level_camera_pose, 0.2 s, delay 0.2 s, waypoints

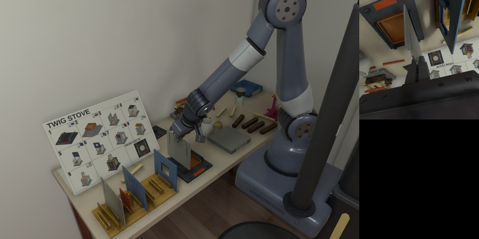R -9 585 782, -31 89 34, -74 0 -68, 3. Base. Camera 748, 0 54 84, 100 1 0
R498646445469589534426500432003 B500500500

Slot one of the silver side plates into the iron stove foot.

R498651445469589534426500432000 B501500500
